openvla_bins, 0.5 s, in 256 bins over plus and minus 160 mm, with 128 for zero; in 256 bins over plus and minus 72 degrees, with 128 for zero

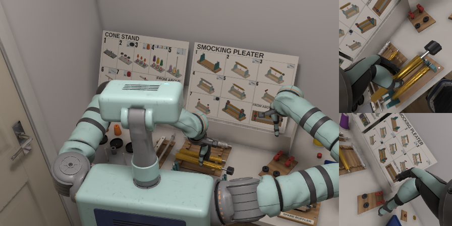R 360 38 1387, 9 77 63, 4 -63 77, 81, tips 13 -10 103, 18 89 104, 3 90 105. L 120 176 1455, -6 94 35, -41 29 -87, 15, tips 11 -26 104, 21 -53 106, 6 -54 105. Base. Camera 1998, -9 -77 -63

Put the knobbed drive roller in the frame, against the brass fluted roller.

128 128 128 128 128 128 255 128 128 128 128 128 128 128 128 128 129 137 134 124 127 129 1 128 128 128 128 128 128 128 128 128 128 128 128
